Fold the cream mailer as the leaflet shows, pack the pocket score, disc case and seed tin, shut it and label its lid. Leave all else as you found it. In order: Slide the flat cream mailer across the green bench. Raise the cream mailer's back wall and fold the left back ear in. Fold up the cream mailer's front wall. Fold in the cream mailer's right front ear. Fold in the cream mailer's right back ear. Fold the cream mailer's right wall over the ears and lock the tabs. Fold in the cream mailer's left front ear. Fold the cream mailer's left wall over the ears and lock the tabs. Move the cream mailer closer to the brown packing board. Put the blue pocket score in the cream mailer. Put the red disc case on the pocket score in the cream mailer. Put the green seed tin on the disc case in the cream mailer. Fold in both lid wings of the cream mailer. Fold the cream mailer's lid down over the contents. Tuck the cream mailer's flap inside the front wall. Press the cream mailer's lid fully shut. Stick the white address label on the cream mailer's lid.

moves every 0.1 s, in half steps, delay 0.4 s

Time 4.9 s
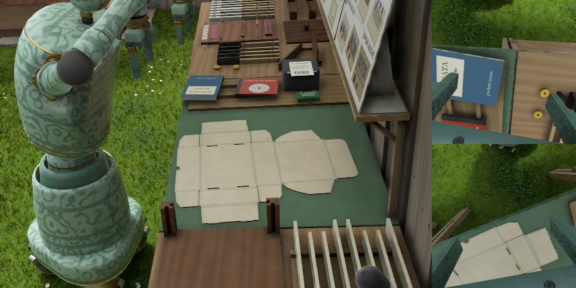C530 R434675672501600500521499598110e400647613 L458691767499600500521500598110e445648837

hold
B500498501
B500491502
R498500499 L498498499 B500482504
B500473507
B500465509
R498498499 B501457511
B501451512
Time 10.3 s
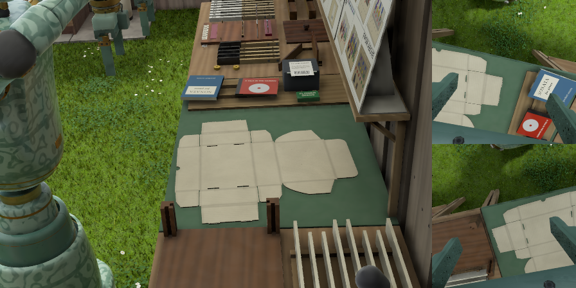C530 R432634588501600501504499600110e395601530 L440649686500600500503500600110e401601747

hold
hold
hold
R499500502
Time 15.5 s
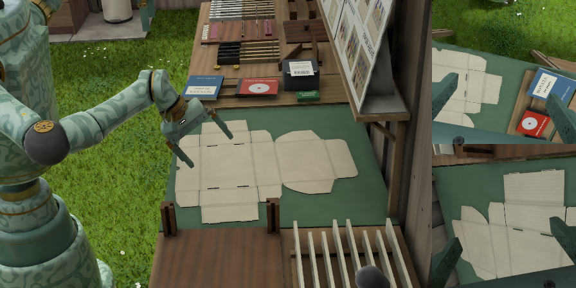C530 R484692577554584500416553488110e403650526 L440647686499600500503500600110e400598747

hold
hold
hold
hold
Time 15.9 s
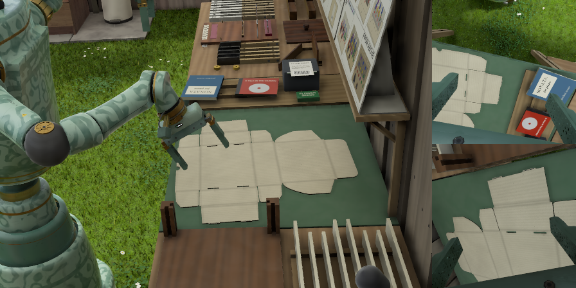C530 R481694576547588499412547502110e403651526 L440647686499600500503500600110e400598747

hold
hold
R497498501
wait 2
R532526499500498496460 L530532500497500494460
R565554496501498489460 L559564500496500486460
R579568496499496488460 L574578501495500484460
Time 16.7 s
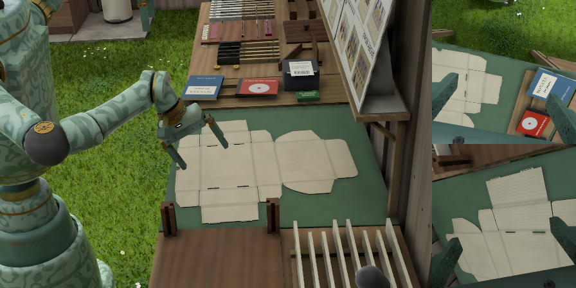C530 R481694576547588499412547502110e403651526 L440647686499600500503500600110e400598747

R577566495499496488460 L572576500493500483460
R574564496500496487460 L571576499494500481460
R574564496499496486470 L571576499494500481471
R577566495499496486500 L572576500494500481500
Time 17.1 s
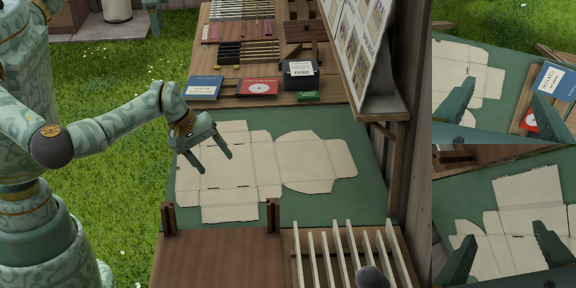C530 R490702575550586500414550501070e405654529 L448656686505600498504502600064e403602747

R571562494500496487500 L572576500494498481500
R542536497 L571576499492500480500
R514510499 L571576499492500480500
R503498499499500497500 L570576501494500481500
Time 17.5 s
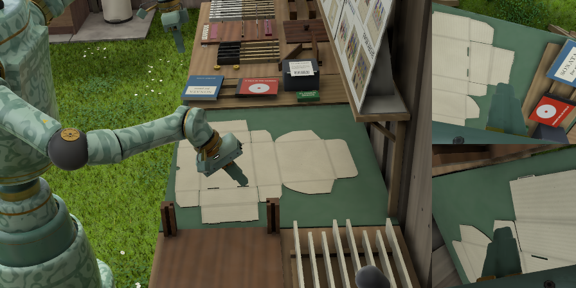C530 R506716574557582501418557499000e410662539 L464673686517598494504506600000e410614747

L571576499494500481500
L572576500494500481500
L572576500494500481500e518550474
L572576502494500481500
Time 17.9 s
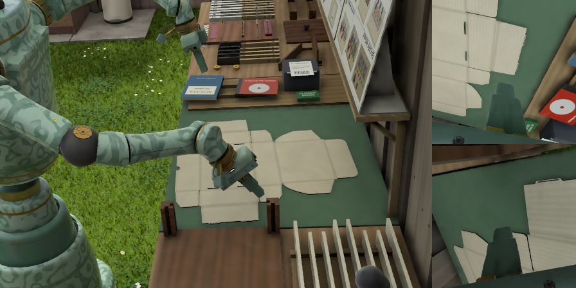C530 R514723574561579502421561498000e414666548 L480690686530595489504510599000e414627746

L571576499494500481500
L571574499494500481500
L566570499493500483500
R497498501 L540544501495500488500
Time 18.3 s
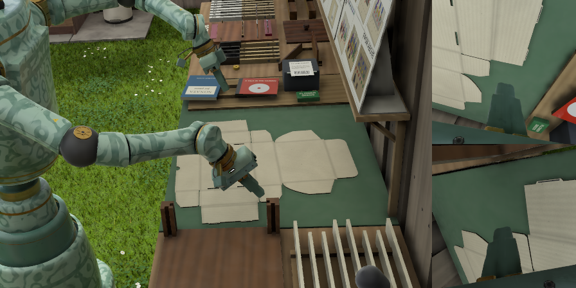C530 R514723574562579502421562497000e413666548 L495707685541590485506513599000e418638741

L513514500
L502498501
L499498502501498498500
R500500500
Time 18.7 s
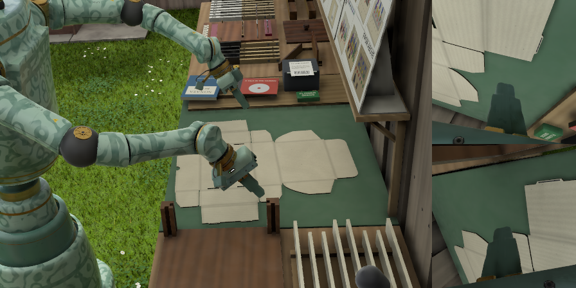C530 R514723574561579502421562497000e413666548 L510723685551584481508517598000e422653730

L500498500
hold
hold
L498498499
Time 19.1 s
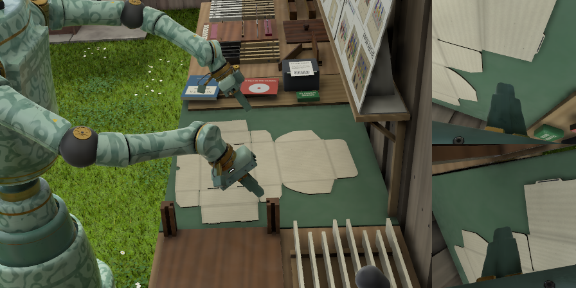C530 R514723574562579502421562497000e413666548 L510723685553583482507517598000e422653730

L498496499
hold
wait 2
R507530490 L509536487500502500500
R513558480500502500500 L518570475500504500500
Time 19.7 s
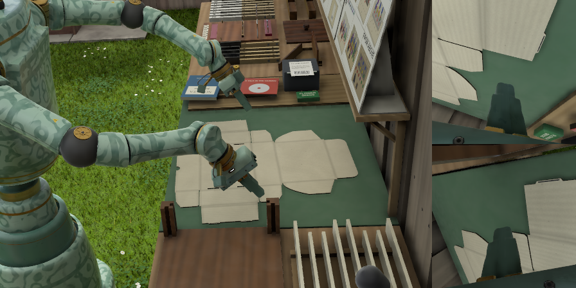C530 R514723574562579502421562497000e413666548 L510722685553583482507517598000e422653730

R509556482 L515566481
R501534494 L504538493
R496512500 L497514501
hold
hold
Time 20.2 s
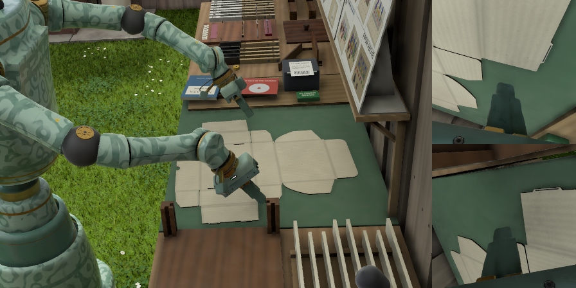C530 R516729572561579501421561498000e414668552 L512730683552583481509517598000e423658724

R464508499500502513500 L470508500497504514500
R430508499499504527500 L444508500492508528500
R412510499500506534500 L427510497489510533500e492492532
R411510498500504534500 L425510497488510535500
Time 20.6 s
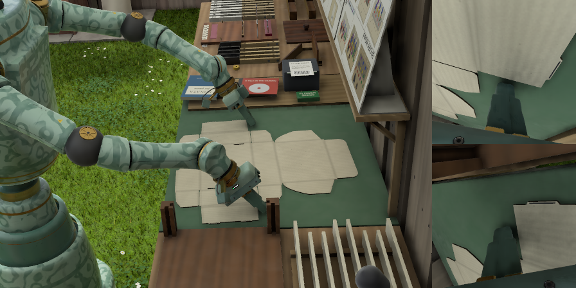C530 R516733571562578501422562498000e414670554 L513734682553583481509517598000e423661721

R411510498500504534500e484488462 L427510497488510535500
R411508498500504534500 L427510497490510536500
R414508500501506537500 L430510499490510536500
R421508499501506537500 L439510500489508533500
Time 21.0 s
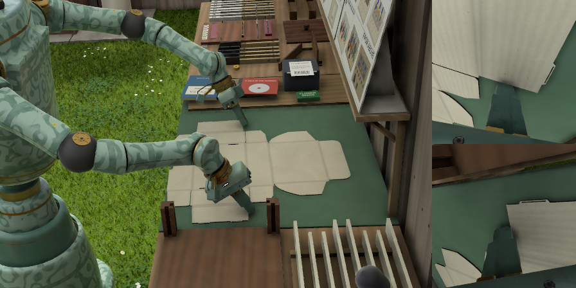C530 R506733571551586500414551501000e411669547 L505734682540588474510523597000e422660726

R439508500500502525500 L451508499493506526500
R455506499500502513500 L462508498497504514500
R462506500 L467508498
R468506501500500504500 L474508502
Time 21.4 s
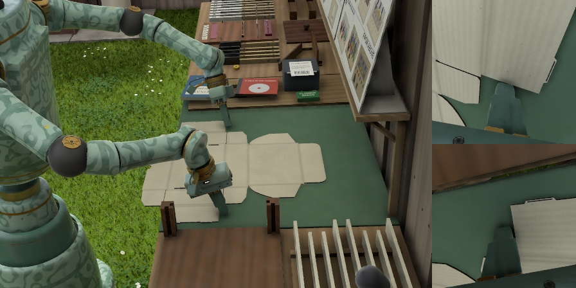C530 R488734571529596499405529504000e408667540 L491734682518592465510534594000e420659731

R478506500 L483508502
R489506499
hold
hold
